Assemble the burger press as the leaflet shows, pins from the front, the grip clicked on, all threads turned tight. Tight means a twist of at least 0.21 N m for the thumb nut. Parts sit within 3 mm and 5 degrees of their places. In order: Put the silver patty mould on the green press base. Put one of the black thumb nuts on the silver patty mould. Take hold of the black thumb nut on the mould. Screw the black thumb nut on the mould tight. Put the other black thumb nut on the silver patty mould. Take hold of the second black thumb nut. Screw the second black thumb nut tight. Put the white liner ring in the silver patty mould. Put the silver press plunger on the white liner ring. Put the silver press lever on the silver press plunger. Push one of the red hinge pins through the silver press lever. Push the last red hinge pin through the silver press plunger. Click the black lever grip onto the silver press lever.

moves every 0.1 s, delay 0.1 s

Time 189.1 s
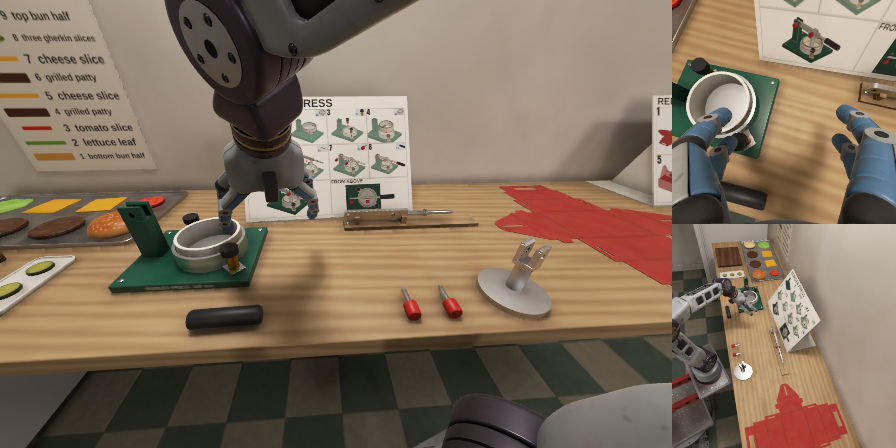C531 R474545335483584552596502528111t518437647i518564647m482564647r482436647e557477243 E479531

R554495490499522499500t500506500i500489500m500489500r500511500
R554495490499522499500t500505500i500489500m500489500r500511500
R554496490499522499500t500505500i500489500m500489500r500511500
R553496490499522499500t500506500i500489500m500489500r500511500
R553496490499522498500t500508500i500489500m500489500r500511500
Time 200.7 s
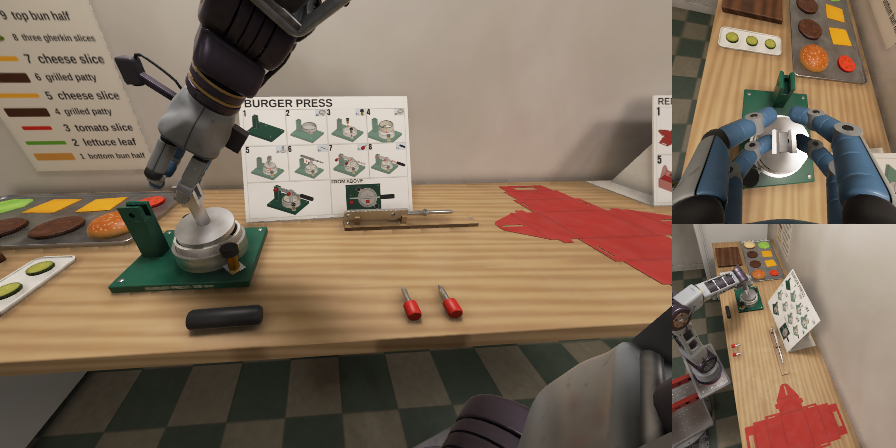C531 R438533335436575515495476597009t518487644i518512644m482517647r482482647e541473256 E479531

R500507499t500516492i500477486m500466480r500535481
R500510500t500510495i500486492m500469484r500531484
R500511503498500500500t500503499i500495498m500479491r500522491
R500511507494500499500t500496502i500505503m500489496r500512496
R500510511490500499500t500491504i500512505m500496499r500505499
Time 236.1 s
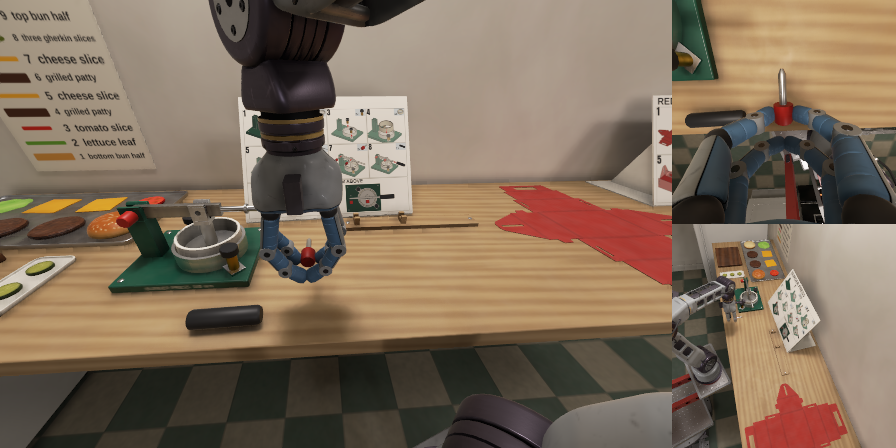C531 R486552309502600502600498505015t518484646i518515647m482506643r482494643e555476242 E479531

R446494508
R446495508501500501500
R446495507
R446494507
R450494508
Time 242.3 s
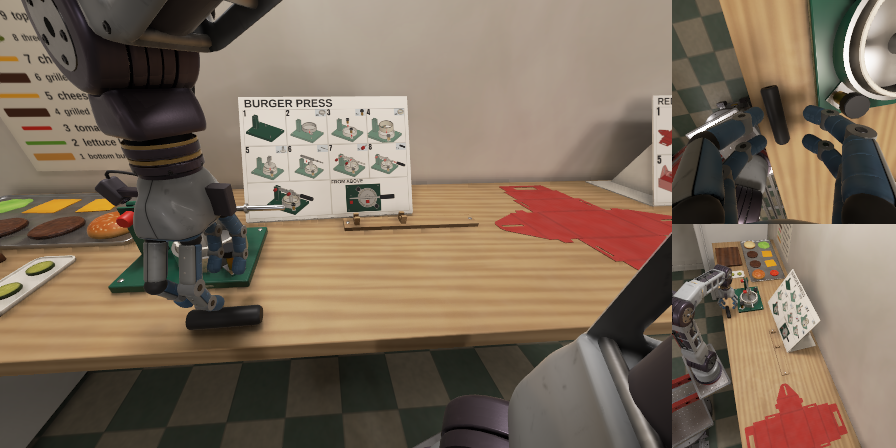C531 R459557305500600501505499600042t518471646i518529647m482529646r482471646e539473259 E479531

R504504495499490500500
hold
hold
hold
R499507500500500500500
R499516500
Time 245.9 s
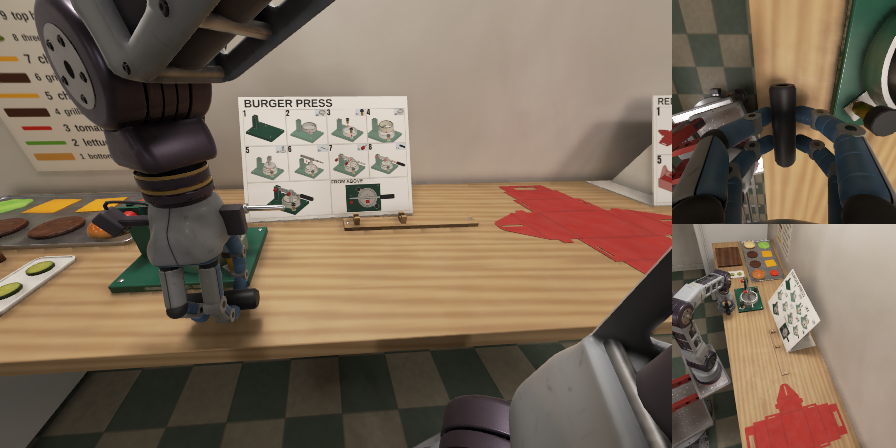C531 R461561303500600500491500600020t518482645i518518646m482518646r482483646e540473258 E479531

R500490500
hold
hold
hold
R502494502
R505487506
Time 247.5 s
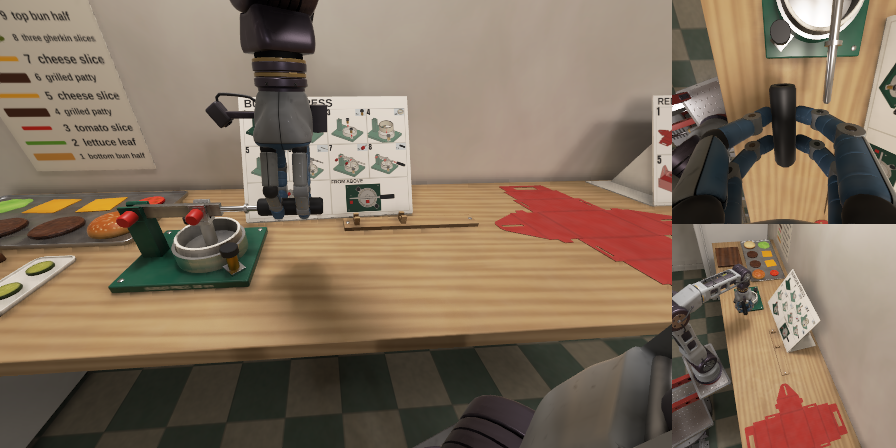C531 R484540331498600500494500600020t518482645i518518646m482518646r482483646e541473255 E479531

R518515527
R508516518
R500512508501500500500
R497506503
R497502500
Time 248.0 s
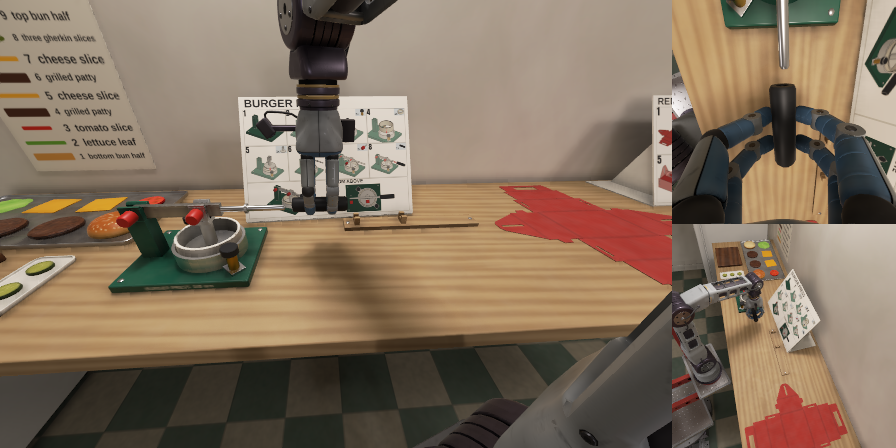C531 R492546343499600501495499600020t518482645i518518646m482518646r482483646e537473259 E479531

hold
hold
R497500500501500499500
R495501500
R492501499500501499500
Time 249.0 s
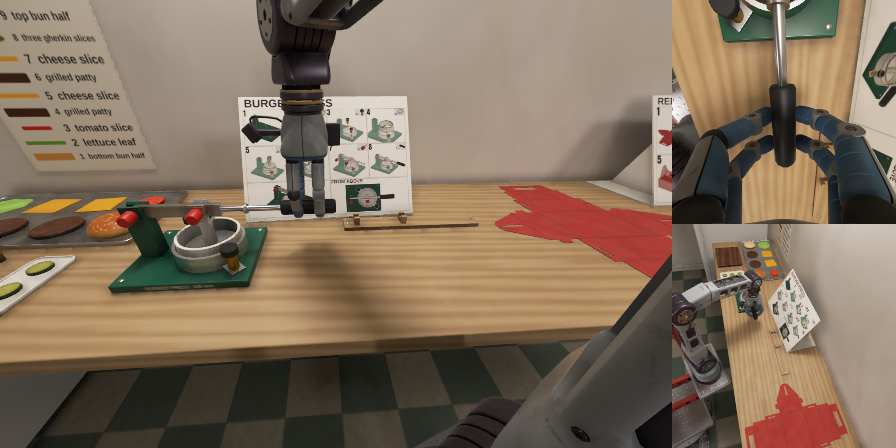C531 R487547343500600501496499600020t518482645i518518646m482518646r482483646e536473262 E479531

hold
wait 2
R492500499
R484500498
R478500498
R476499498
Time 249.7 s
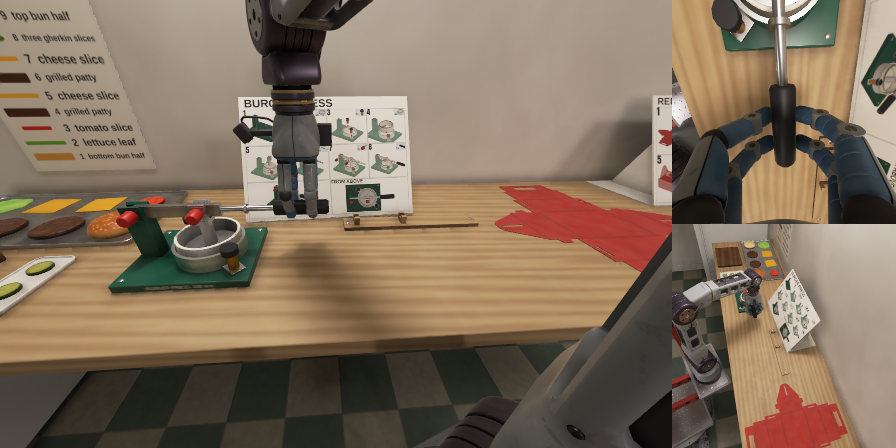C531 R483547343500600501496499600020t518482645i518518646m482518646r482483646e534473263 E479531

R477500498
R481500498
R486500499
R490500500
R496500500
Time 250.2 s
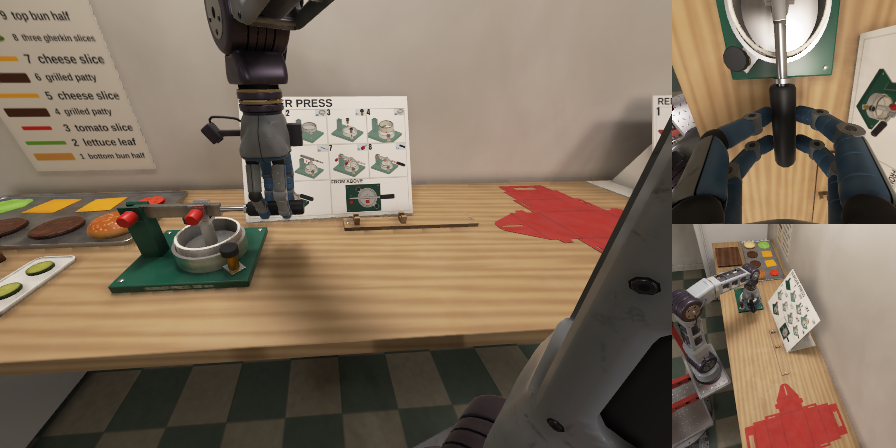C531 R472547342500600502496498600020t518482645i518518646m482518646r482483646e531473267 E479531

R500500500
R503500500
R505500500
hold
hold
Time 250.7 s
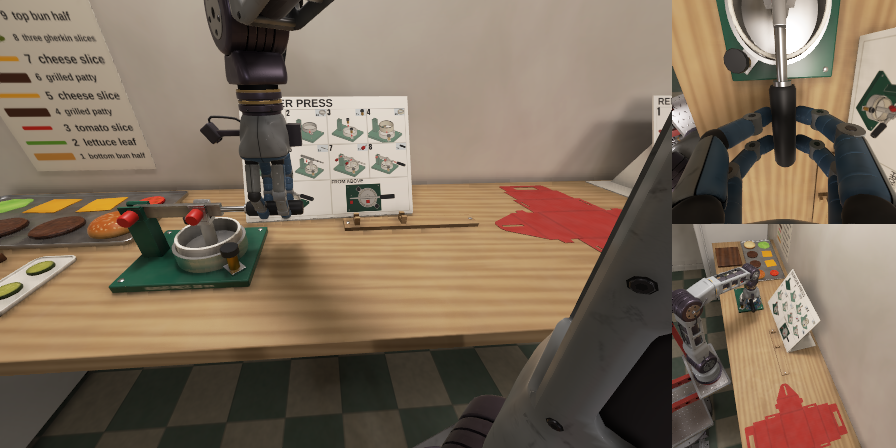C531 R473547342500600501496499600020t518482645i518518646m482518646r482483646e531473267 E479531

hold
R500500500
R499500500
R498500500
R497500500t500519492i500473487m500472486r500527487
Rt500507498i500490497m500490497r500510497
Rt500499500i500500501m500500501r500500501
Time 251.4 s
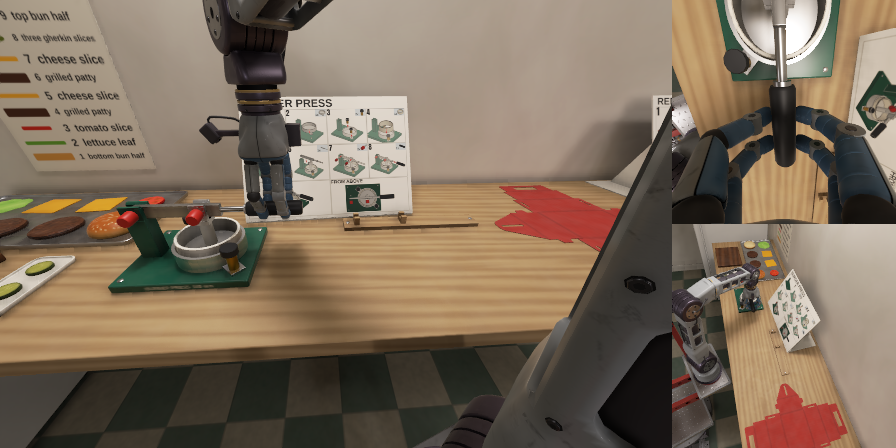C531 R472547342500600501496499600020t518482646i518518646m482518646r482483646e531473267 E479531

Ri500501500m500501500r500499500
Rt500500499
Rt500500499i500500499m500500499r500500499
Rt500498499i500502499m500502499r500498499
Rt500497500i500503499m500503499r500497499
Ri500503500
Rm500502501r500497501
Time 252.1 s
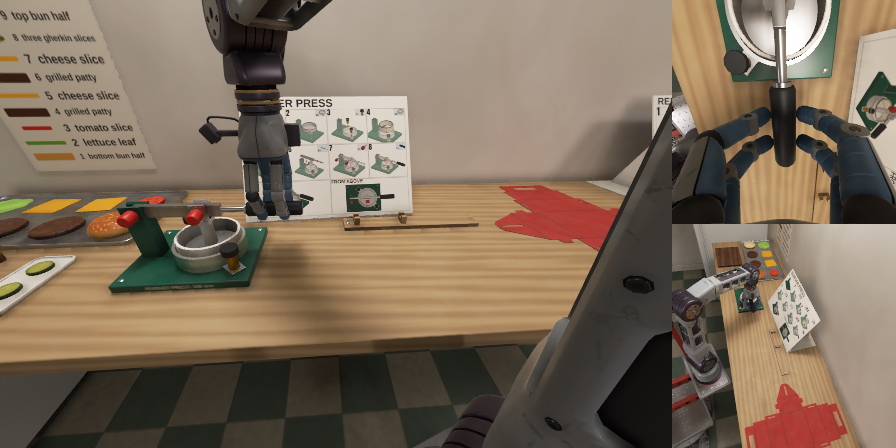C531 R472547342500600501496499600028t518478645i518522646m482522646r482479646e531474267 E479531

Rt500499501i500502501
Rt500498501m500501501r500498501
hold
Ri500501500r500499500
hold
R500499500
R500494500
R501488499501502501500t500498500i500502500m500502500r500498500
R505482495503507503500t500494500i500505500m500506500r500495500
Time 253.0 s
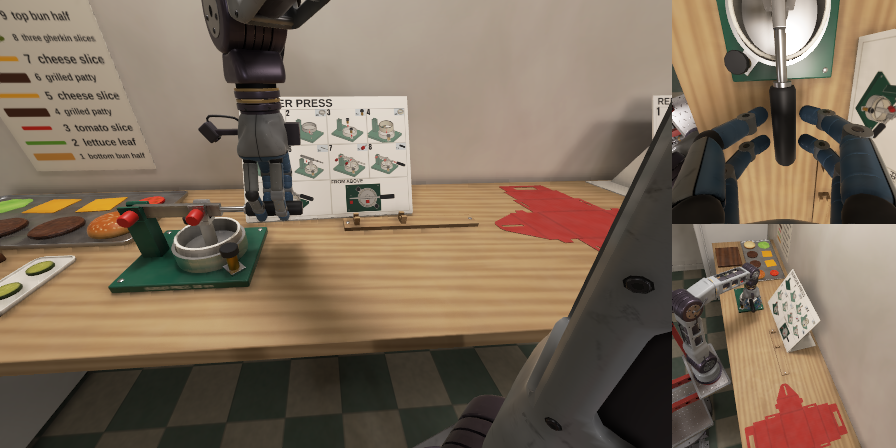C531 R472546342500600501496499600034t518475646i518525646m482524647r482475647e531474267 E479531

R510478491506514506500t500492500i500508500m500508500r500492500
R516479485509523511500
R522483480512531516500
R525486477512535520500
R525487477511535522500
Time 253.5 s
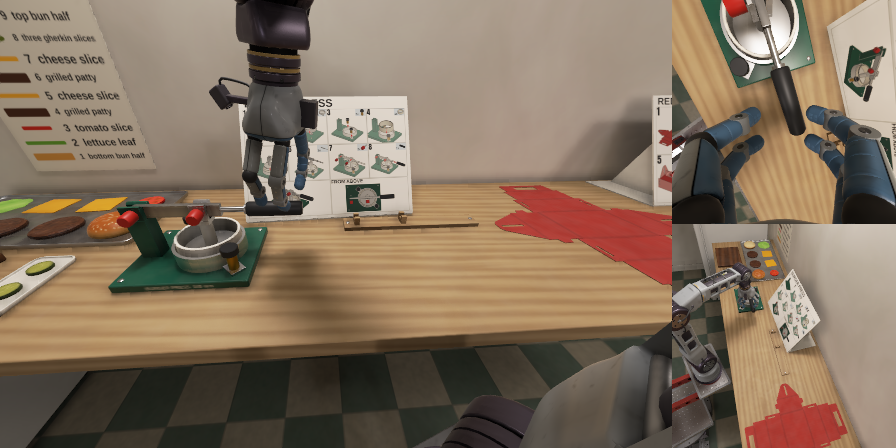C531 R478537336488598516529488595050t518467646i518533646m482532647r482467647e543474251 E479531

R524488478509533523500
R523489479508530523500
R517493484506523518500
R511495490504515512500
R505498495501507506500
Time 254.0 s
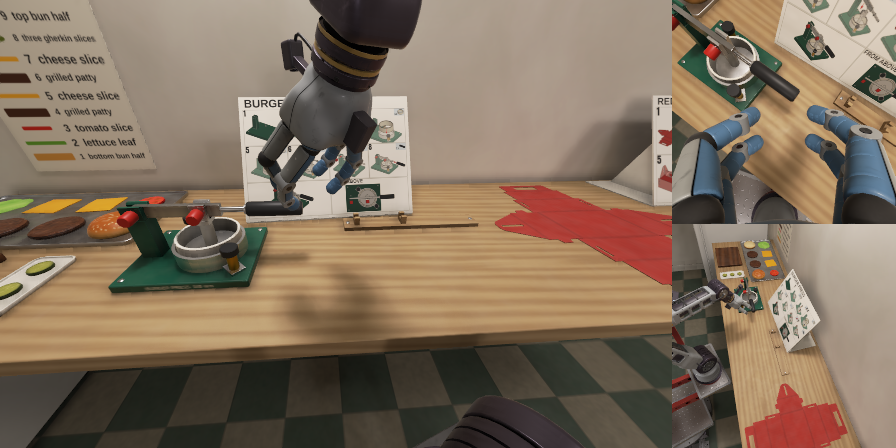C531 R489530327469584544578496563050t518467646i518533646m482533647r482467647e564484222 E479531

hold
hold
hold
hold
hold
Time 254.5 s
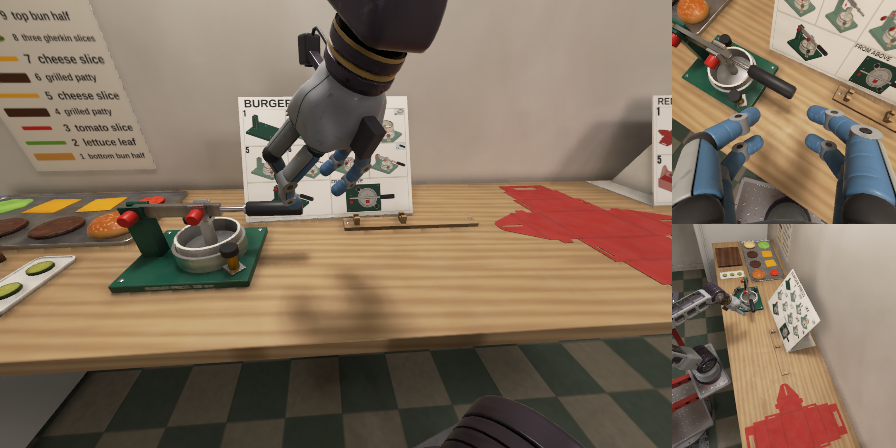C531 R490530325467582547582500558050t518467646i518533646m482533647r482467647e566486219 E479531

hold
hold
hold
hold
hold
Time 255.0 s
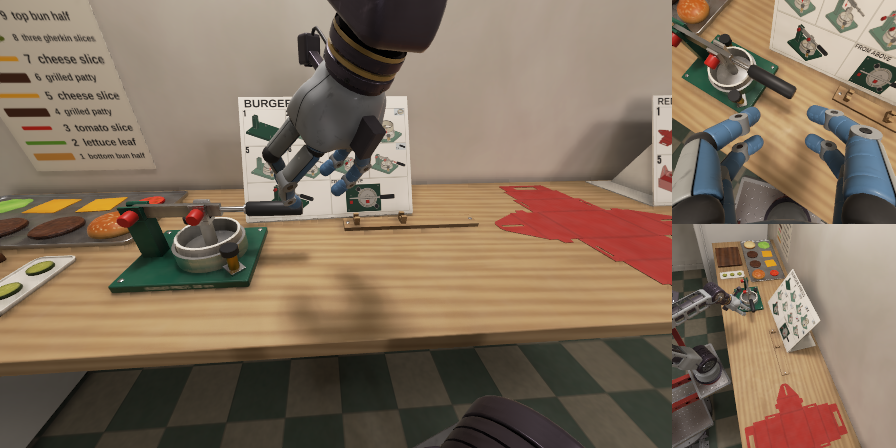C531 R490530325467582547582500558050t518467646i518533646m482533647r482467647e566486219 E479531

done
